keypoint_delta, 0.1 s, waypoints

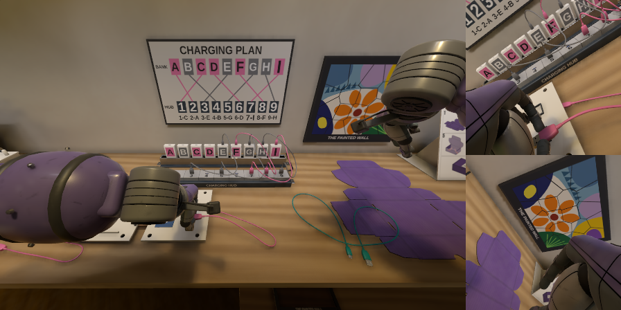R 385 189 331, 60 80 -8, 26 -10 96, 14, tips 15 26 125, 15 67 125, 6 44 74, -10 40 66. L -103 367 268, 0 100 -1, 8 -1 -100, 4, tips 17 -34 106, 19 -60 107, 6 -45 63, -10 -42 56. Base. Head 0 33. Camera 441, 0 54 84, 100 0 0

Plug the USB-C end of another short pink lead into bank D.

R499501500502498500502498500t500500500i500500500m500500500r500501500 L511459503498500507498500498t501491496i501508496m500500500r500501502 B500500500 E499500
